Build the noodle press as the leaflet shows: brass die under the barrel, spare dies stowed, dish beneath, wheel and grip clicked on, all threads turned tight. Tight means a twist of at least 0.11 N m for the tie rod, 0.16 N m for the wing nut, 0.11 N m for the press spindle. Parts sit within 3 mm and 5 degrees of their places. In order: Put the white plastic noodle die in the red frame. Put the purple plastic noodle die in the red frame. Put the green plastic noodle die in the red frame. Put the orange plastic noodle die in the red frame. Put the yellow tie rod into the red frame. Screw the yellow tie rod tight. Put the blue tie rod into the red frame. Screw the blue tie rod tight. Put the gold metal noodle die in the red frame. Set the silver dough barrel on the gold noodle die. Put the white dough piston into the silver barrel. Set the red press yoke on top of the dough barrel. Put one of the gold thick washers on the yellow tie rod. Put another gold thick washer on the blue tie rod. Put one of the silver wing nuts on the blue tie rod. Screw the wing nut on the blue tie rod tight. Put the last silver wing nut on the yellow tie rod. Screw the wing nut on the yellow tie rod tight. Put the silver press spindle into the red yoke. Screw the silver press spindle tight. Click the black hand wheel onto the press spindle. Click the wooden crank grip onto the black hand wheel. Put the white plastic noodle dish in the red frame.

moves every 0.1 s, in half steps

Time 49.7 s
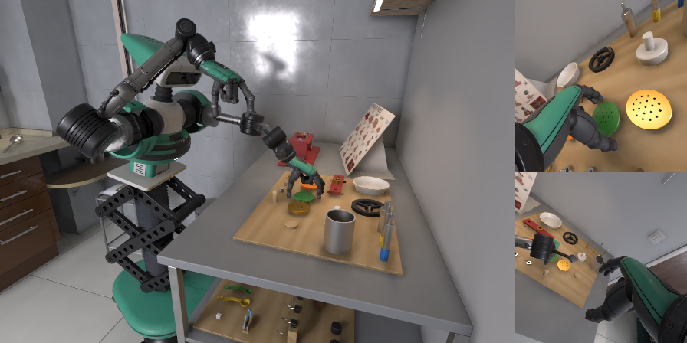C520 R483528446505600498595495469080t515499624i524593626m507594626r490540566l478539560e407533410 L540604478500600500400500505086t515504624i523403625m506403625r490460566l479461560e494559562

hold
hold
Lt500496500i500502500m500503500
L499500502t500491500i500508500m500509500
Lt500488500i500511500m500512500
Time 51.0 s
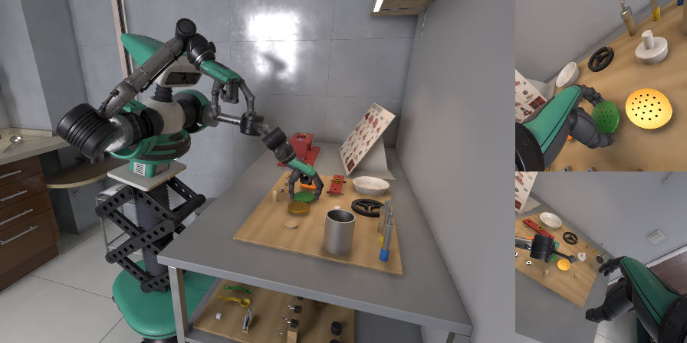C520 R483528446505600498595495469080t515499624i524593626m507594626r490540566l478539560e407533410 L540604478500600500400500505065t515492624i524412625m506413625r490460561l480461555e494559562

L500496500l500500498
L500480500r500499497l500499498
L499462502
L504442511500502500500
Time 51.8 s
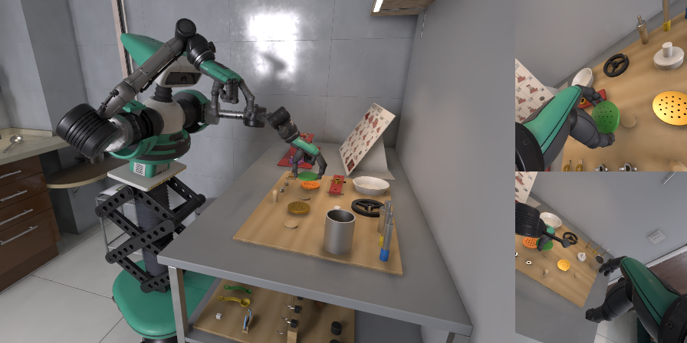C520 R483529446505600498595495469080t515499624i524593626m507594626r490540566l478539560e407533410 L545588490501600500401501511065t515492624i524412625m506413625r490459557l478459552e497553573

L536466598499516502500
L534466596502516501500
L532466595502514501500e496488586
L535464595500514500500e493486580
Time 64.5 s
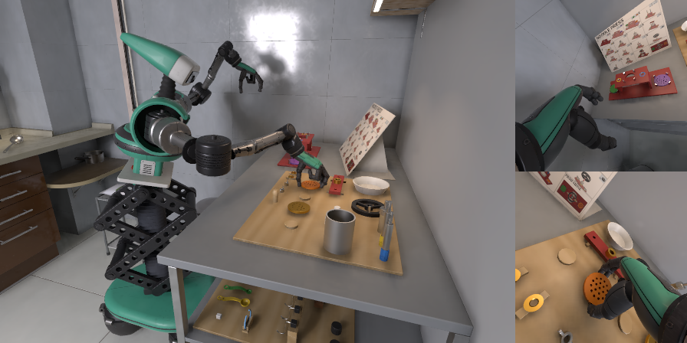C520 R550604503500600500600500495066t515508625i524589626m506589625r490540564l479539557e471556437 L491528623505600501402505479079t515500624i523406625m506406625r490460566l478461559e420536665

Rt501514499i499492500m500491499r500500497
Rr500500497l501500498
Rr500500497l500500498
R500496500r500500497l500500498
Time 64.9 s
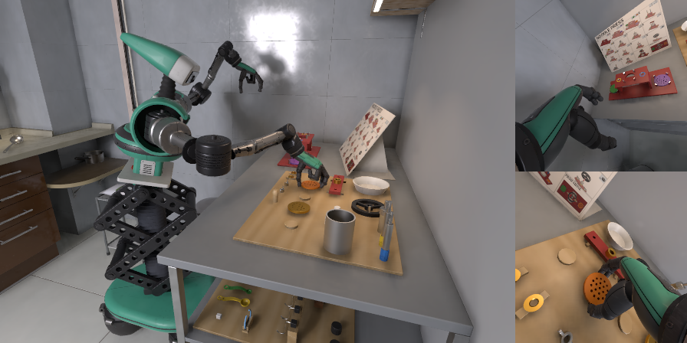C520 R550604503500600500600500495065t515508624i524588625m506588625r490540560l479539555e471556437 L491528623505600501402505479079t515500624i523406625m506406625r490460566l478461559e419536665

R500480500
R499458502r500501498l500501498
R497440519500502500500
R497434541500504500500
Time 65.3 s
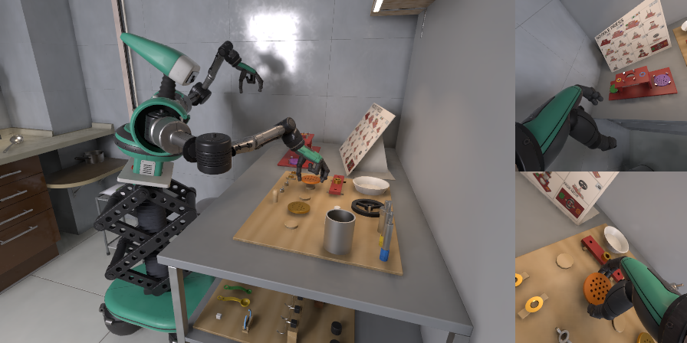C520 R550597504500600500600500495065t515508624i524588625m506588625r491540558l479540552e472554438 L491528623505600501402505479079t515500624i523406625m506406625r490460566l478461559e420536665

R495446571500508500500r499501499l500501499
R494460597500510500500
R494468610500512500500
R493470611500512500500t500514499r500502499l500501499
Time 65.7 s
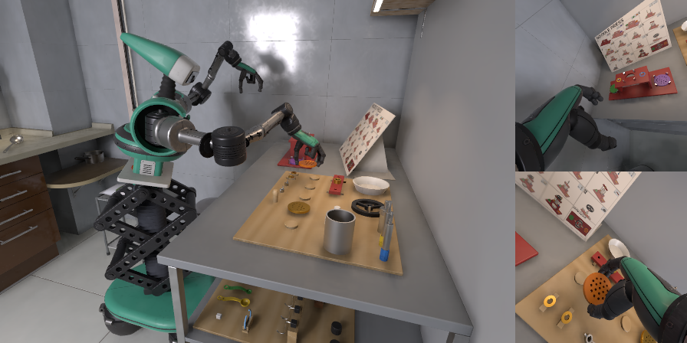C520 R549587522500600500599500488065t515508624i524588625m506588625r490541557l478541551e482552451 L491528623505600501402505479079t515500624i523406625m506406625r490460566l478461559e419536665

R491470610500512500500
R491470610500510500500
R490470612500510500500
R490470612500512500500
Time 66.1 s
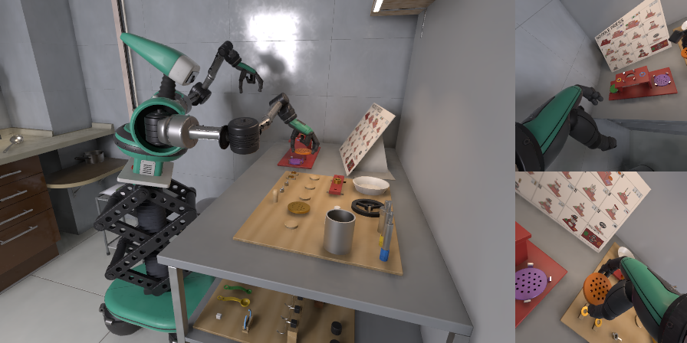C520 R547582545499600501598501480065t515508624i524588625m506588625r490543556l478542551e491549472 L491528623505600501402505479079t515500624i523406625m506406625r490460566l478461559e420536665

R491470610500512500500
R492474609500510500500
R492492603498510499500
R492518590498510499500
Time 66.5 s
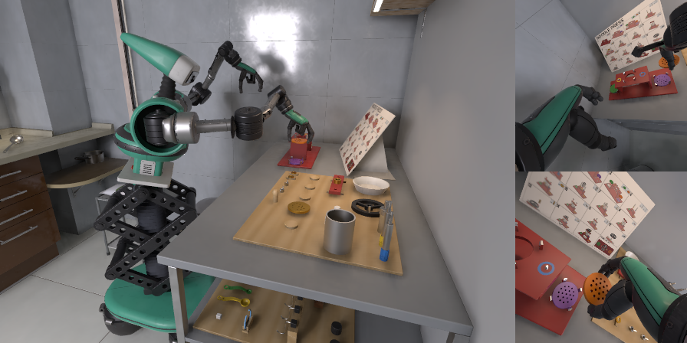C520 R546577567499600500596501472065t515508624i524588625m506588625r490543556l478542551e493544495 L491528623505600501402505479079t515500624i523406625m506406625r490460566l478461559e420536665

R496556554501506498500
R500586518
R501586498
R500566497
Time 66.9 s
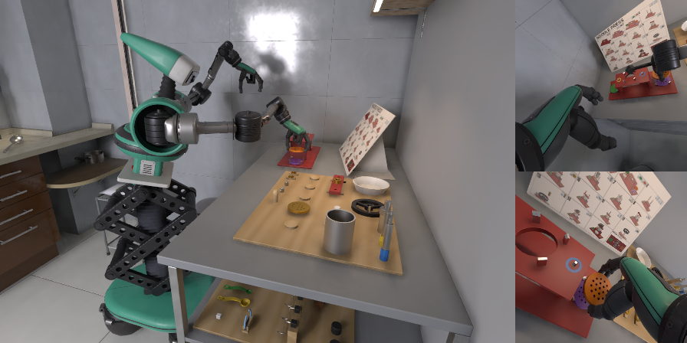C520 R545592574499600500595501470065t515508624i524588625m506588625r490543556l478542551e492550502 L491528623505600501402505479079t515500624i523406625m506406625r490460566l478461559e420536665

R498536499
hold
hold
hold
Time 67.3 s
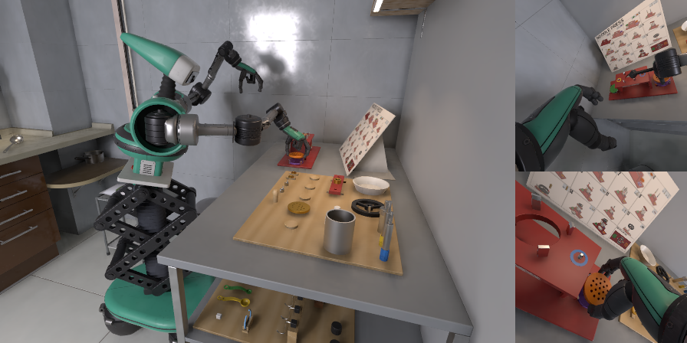C520 R545596574500600500595500470065t515508624i524588625m506588625r490543556l478542551e492552501 L491528624505600501402505479079t515500624i523406625m506406625r490460566l478461559e419536665

R499504502
R499510504
R497512503
R499510502
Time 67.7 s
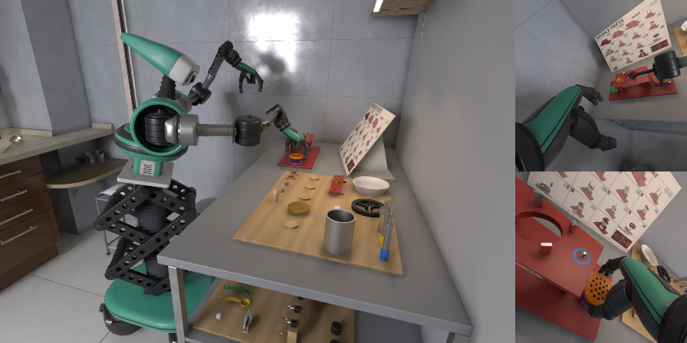C520 R545598575499600500595501470065t515508624i524588625m506588625r490543556l478542551e492553502 L491528624505600501402505479079t515500624i523406625m506406625r490460566l478461559e419536665

R500510500502500501500
R500514500
R500516497
R500516497
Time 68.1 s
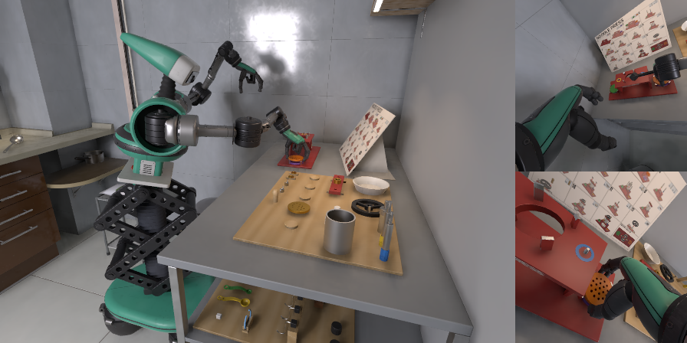C520 R545601575499600501595501470065t515508624i524588625m506588625r490543556l478542551e492554501 L491528623505600501402505479079t515500624i523406625m506406625r490460566l478461559e419536665

R500510500
hold
hold
hold
Rt500507500i500496500m500496500
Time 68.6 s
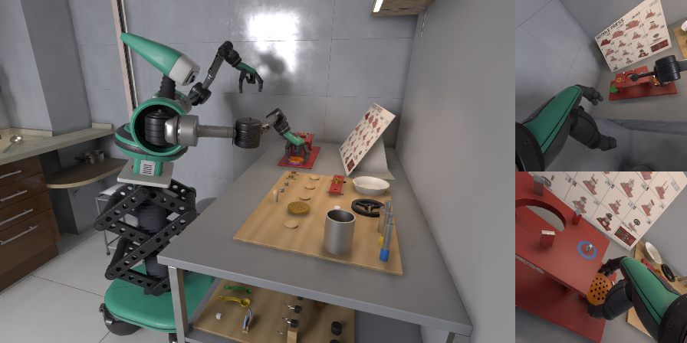C520 R545602575499600501595501470065t515508624i524588625m506588625r490543556l478542551e492555502 L491528623505600501402505479079t515500624i523406625m506406625r490460566l478461559e419536665

Rt501500500i500499500m500499500
Rt500499500i500501500m500501500
Rt500499500i500502500m500502500
Rt500499500i500503500m500503500
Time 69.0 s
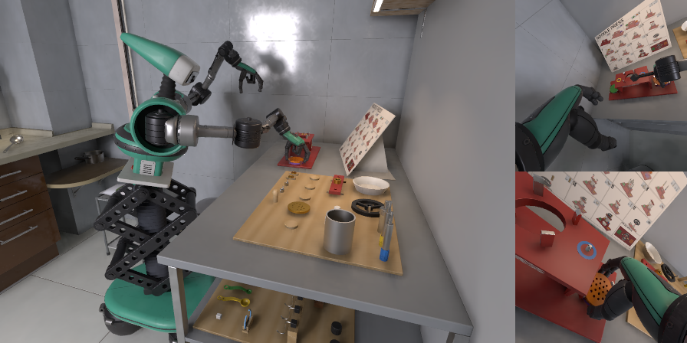C520 R545602575499600501595501470069t515506624i524590625m507590625r490543556l478542551e492555502 L491528623505600501402505479079t515500624i523406625m506406625r490460566l478461559e419536665

Rt500498500i500503500m500503500
Rt500494500i500504500m500504500r500500503l500499503
Ri500502500r500499504
Ri500501500m500501500r500498507l501498506
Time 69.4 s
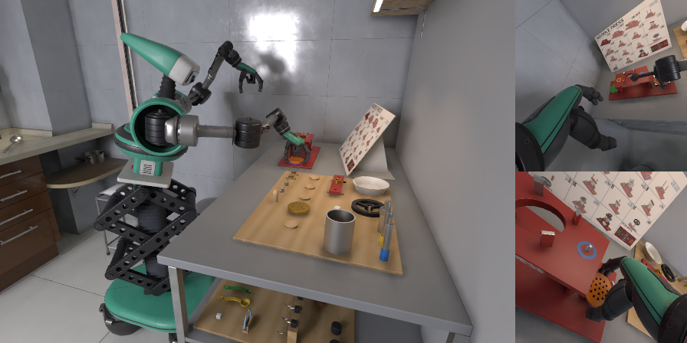C520 R545602575499600501595501470078t515500624i524593626m507594625r490542559l478541554e492555502 L491528623505600501402505479079t515500624i523406625m506406625r490460566l478461559e419536665

Rl500499503
Rr500501503l500500503
Rr500500502l500500502
R500488500r500500502
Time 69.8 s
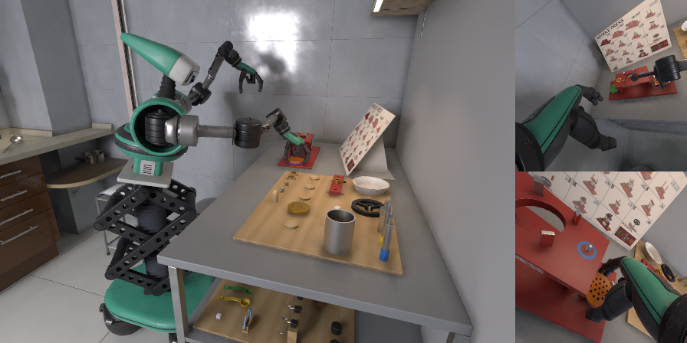C520 R545602575499600501595501470079t515500624i524593626m507594625r490541564l478540558e492555502 L491528623505600501402505479079t515500624i523406625m506406625r490460566l478461559e419536665

R500472500r500499502
R495456491500498500500l501500501
R488448474498494499500
R482442456498490499500
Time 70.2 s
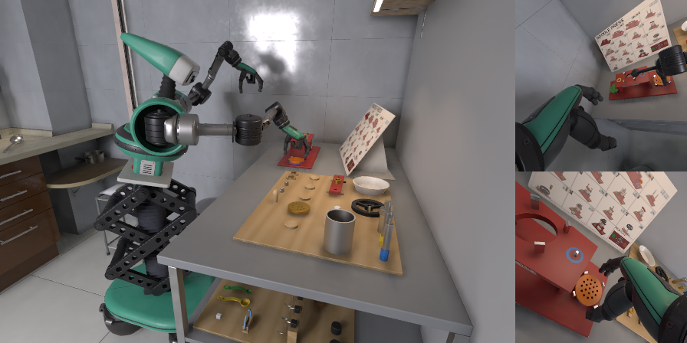C520 R544593572500600500596500472079t515500624i524593626m507594625r490540566l479540559e493552498 L491528624505600501402505479079t515500624i523406625m506406625r490460566l478461559e419536665

R476434438498488499500l500499501
R471430429500486500500
R471428426500484500500e497482414
R471428426500484500500
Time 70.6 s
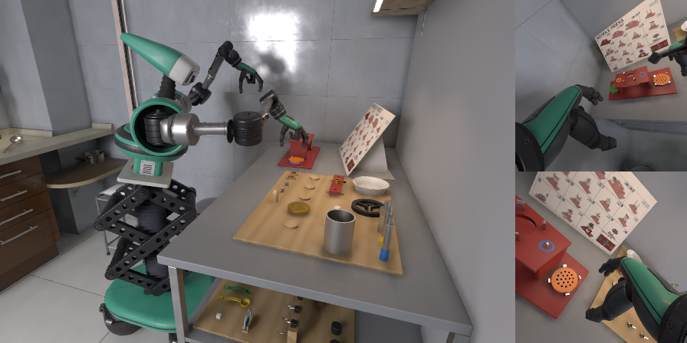C520 R538579558501600501598499483079t515500624i524593626m507594625r490540566l479539560e493547482 L491528623505600501402505479079t515500624i523406625m506406625r490460566l478461559e420536665

R471428426498484499500
R470428427498484499500
R470428427498484499500
R471428426500486500500
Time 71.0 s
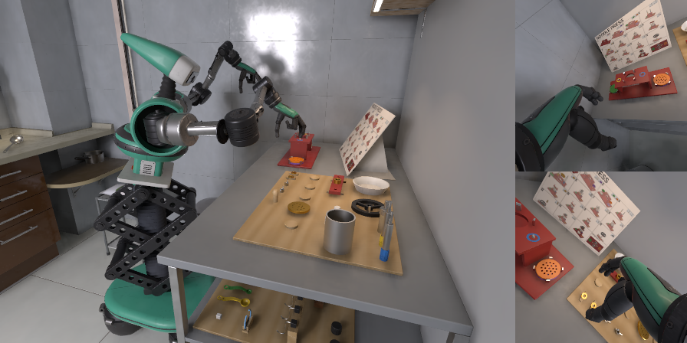C520 R532564543503600501600497494079t515500624i524593626m507594625r490540566l479539560e489543466 L491528623505600501402505479079t515500624i523406625m506406625r490460566l478461559e420536665

R471428426500486500500
R471428426498484499500
R470428427498484499500
R470428427500484500500
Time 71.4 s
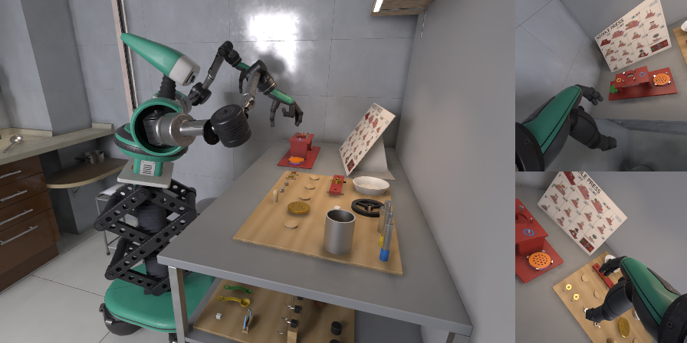C520 R526550527504600501600496504079t515500624i524593626m507594625r490540566l479539560e482539452 L491528623505600501402505479079t515500624i523406625m506406625r490460566l478461559e420536665

R471428429499484502500
R472428427498484499500
R472428427498484499500
R471434432498486499500
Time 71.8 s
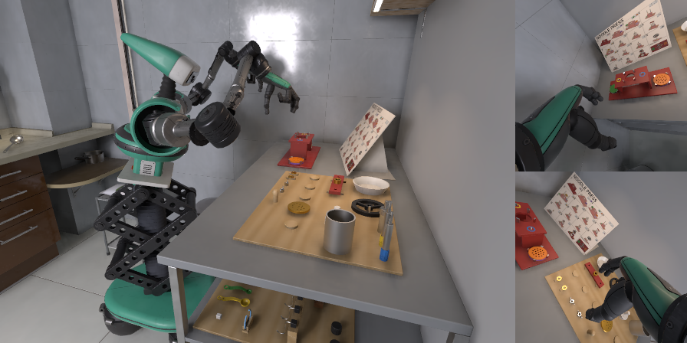C520 R520535512505600501599495516079t515500624i524593626m507594625r490540566l479539560e474536442 L491528623505600501402505479079t515500624i523406625m506406625r490460566l478461559e420536665

R475440440500488500500
R483458457500492500500
R494480479500496500500
R498496496
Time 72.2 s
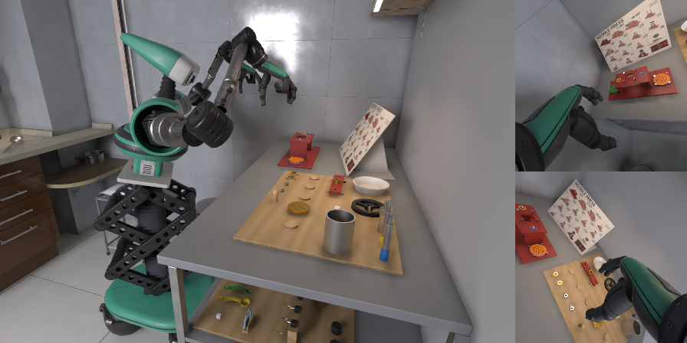C520 R517528505505600501598495521079t515500624i524593626m507594625r490540566l479539560e470535437 L491528623505600501402505479079t515500624i523406625m506406625r490460566l478461559e420536665

hold
hold
B500499498
B501496492
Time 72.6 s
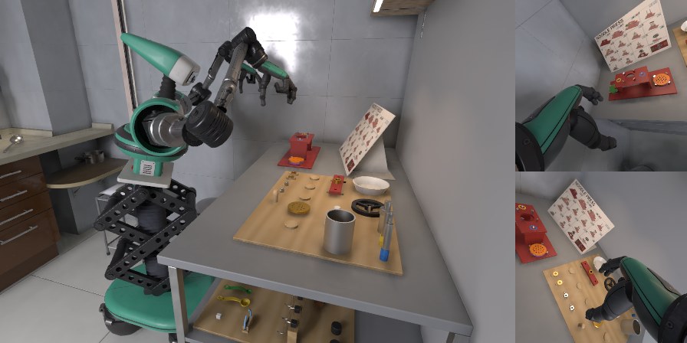C520 R517528505505600501598495521079t515500624i524593626m507594625r490540566l479539560e470535437 L491528623505600501402505480079t515500624i523406625m506406625r490460566l478461559e420536665

B501492483
B502488472
B502484462
B503480453
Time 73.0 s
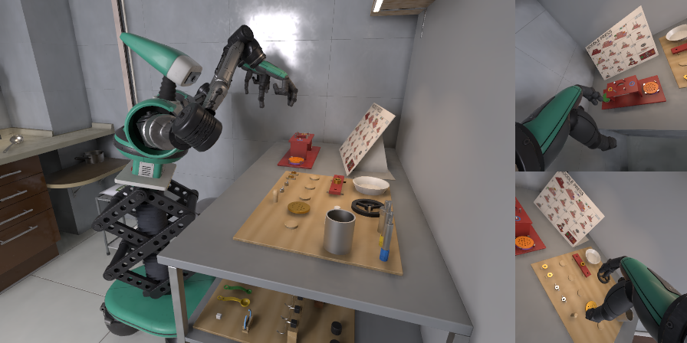C520 R515528488505600500599495512079t515500624i524593626m507594625r490540566l479539560e464535427 L500529609505600501401505488079t515500624i523406625m506406625r490460566l478461559e431536658

B503476445
B503473438
B503471431
B503468425
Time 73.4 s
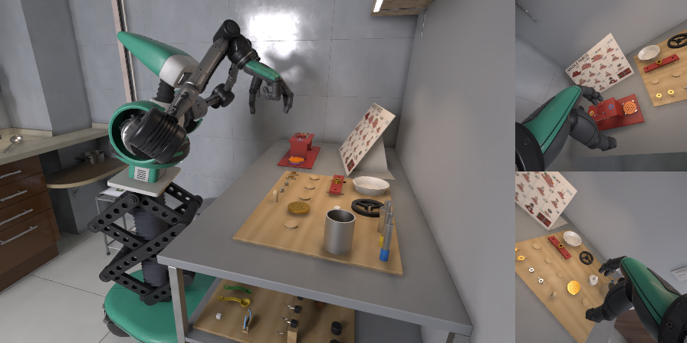C520 R507528455505600500600495493079t515500624i524593626m507594625r490540566l479539560e447535405 L514528576505600500400505507079t515500624i523406625m506406625r490460566l478461559e454536639

B504466421
B504464418
B503464415
B503463414
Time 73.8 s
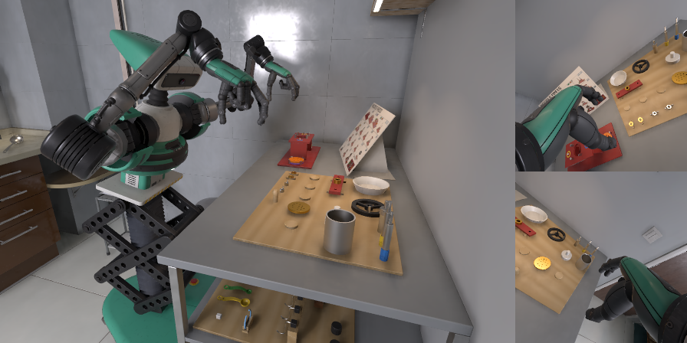C520 R488528415505600499595495470079t515500624i524593626m507594625r490540566l479539560e418535382 L524529531505600499405505530079t515500624i523406625m506406625r490460566l478461559e480536607

B504463414
B504464416
B503465419
B503467423
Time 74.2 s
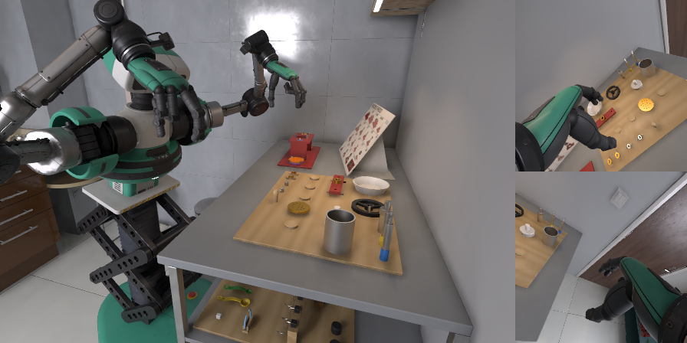C520 R460528381504600498585495448079t515500624i524593626m507594625r490540566l479539560e383535365 L522529485504600498415505552079t515500624i523406625m506406625r490460566l478461559e497536569

B503469427
B503471433
B503474441
B503478449
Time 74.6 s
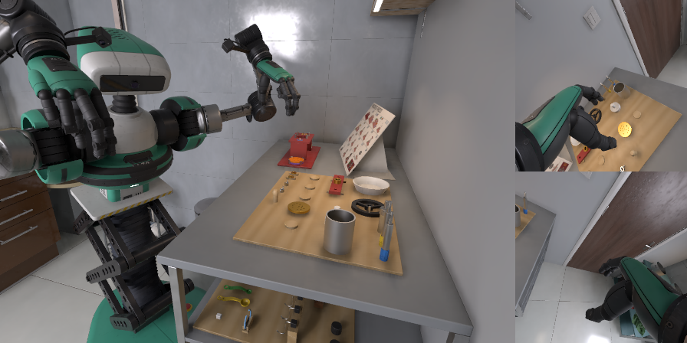C520 R432528359504600497574495433079t515500624i524593626m507594625r490540566l479539560e353535358 L512528450504600497426505567079t515500624i523406625m506406625r490460566l478461559e504536536

B503482457
B502485466
B502490475
B501494485
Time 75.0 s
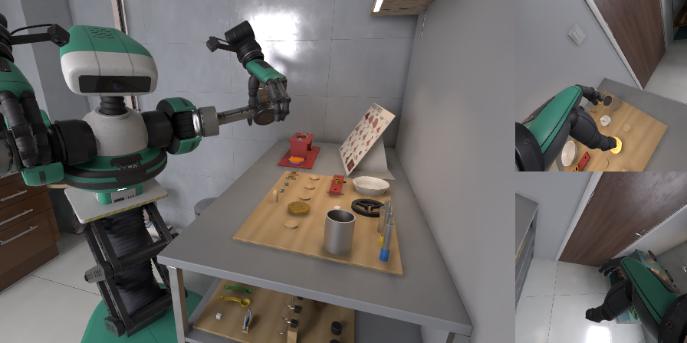C520 R418528351504600496568495427079t515500624i524593626m507594625r490540566l479539560e337535357 L506528434504600497432505573079t515500624i523406625m506406625r490460566l478461559e506536518

hold
hold
hold
hold
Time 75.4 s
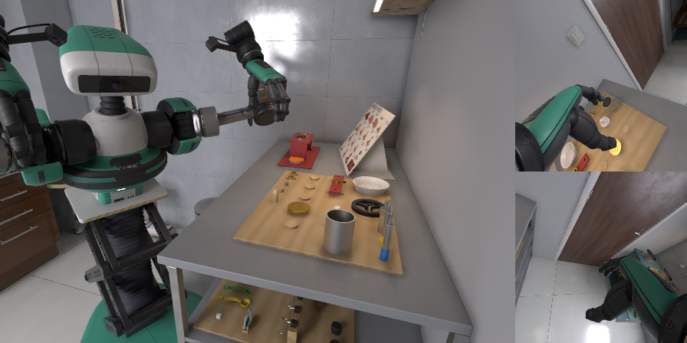C520 R418528351503600496568495427079t515500624i524593626m507594625r490540566l479539560e335535357 L506528434504600496432505573079t515500624i523406625m506406625r490460566l478461559e506536516

hold
hold
hold
L525512495500496500500t500498500i500502500m500502500
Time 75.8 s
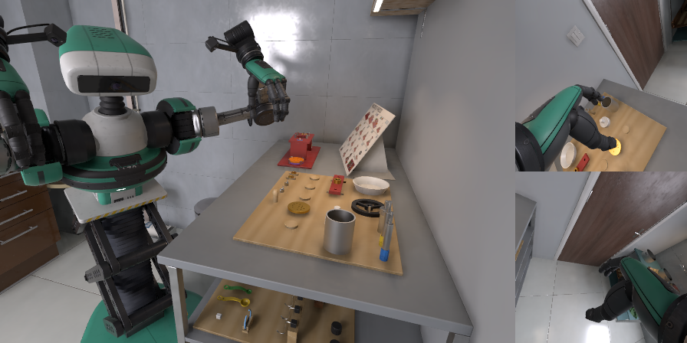C520 R417528351503600496568495427079t515500624i524593626m507594625r490540566l479539560e335535356 L506528434504600496432505573079t515500624i523406625m506406625r490460566l478461559e506536516

L551526486500490500500t500493500i500507500m500507500
L573540478502486501500t500488500i500512500m500512500
L583544473502484501500t500488500i500512500m500512500
L587548474502482501500t500489500i500512500m500512500
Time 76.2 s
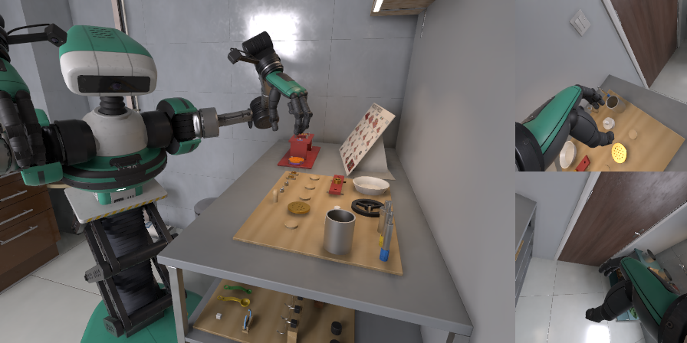C520 R418528351503600496568495427079t515500624i524593626m507594625r490540566l479539560e335535357 L521537429503600498425503566053t515488624i523420625m506420625r490460566l478461559e506539515

L589546475500482500500t500490500i500511500m500511500
L589546475500482500500t500492500i500505500m500505500
L588546472500482500500t500498500i500504500m500503500
L588548472500482500500t500497500e504508477
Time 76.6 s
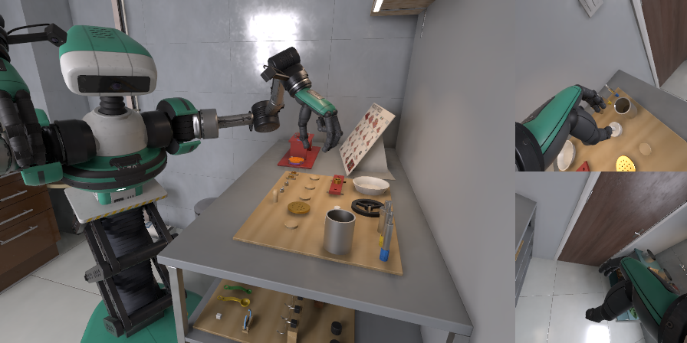C520 R418528351503600496568495427079t515500624i524593626m507594625r490540566l479539560e335535357 L540547424502600499417502556037t515480625i523428625m506428625r490460566l478461559e507542511

L588548472500482500500t500497499i500503499m500503499l501500500
L590546474500482500500t500499500i501500500m500501500
L588546472500484500500t500499500i500499500
L588546472498484499500
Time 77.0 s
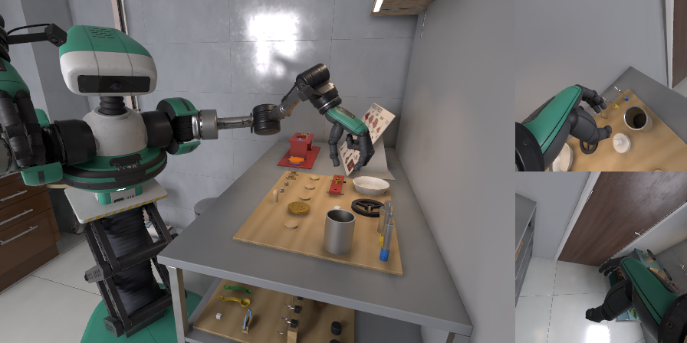C520 R418528351503600496568495427079t515500624i524593626m507594625r490540566l479539560e335535357 L558557418500600500411500546034t515478624i524429625m506429625r490460566l479460559e508544503

L588546472498482499500
L588548472500482500500
L588546472500482500500
L579540475500484497500
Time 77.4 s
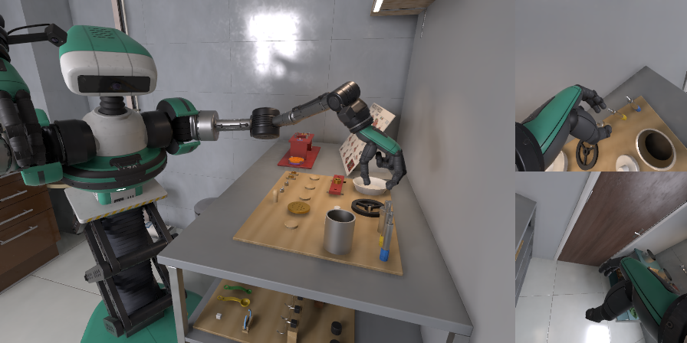C520 R418528351503600496568495427079t515500624i524593626m507594625r490540566l479539560e335535357 L576567413499600500406499534034t515477624i523428625m506429625r490460566l479460559e507545490

L564532480500488497500
L536518488500492497500
L512504495
hold
